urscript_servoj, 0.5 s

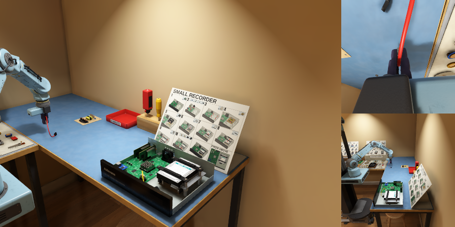R joints -52 58 -15 74 1 59 107, 517 437 65, 0 0 -100, -100 1 0, 5. Torso joints 538. Base. Camera -118 -935 656, 72 58 -37, 63 -78 2
servoj([-0.9069, 1.0083, -0.2700, 1.2865, 0.0161, 1.0323, 1.8730])
rq_move(239)
set_torso([0.538])
set_base([0.000, 0.000, 0.0000])

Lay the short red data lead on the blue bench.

servoj([-0.9173, 1.1177, -0.2619, 1.1987, 0.0433, 1.0001, 1.9042])
rq_move(255)
